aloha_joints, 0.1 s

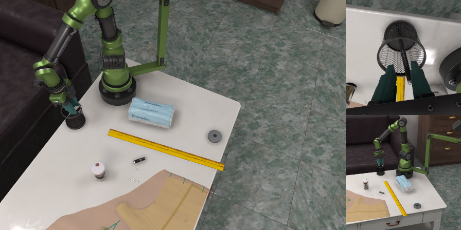R joints 15 0 -56 135 -5 65 -161, 111 -203 114, 12 23 -97, -89 45 -1, 28. Camera 818 -145 1091, -47 26 -84, 36 93 8
[0.263, 0.004, -0.985, 2.359, -0.080, 1.140, -2.808, 0.29]

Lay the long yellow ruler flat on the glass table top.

[0.260, -0.017, -0.981, 2.353, -0.106, 1.157, -2.788, 0.29]
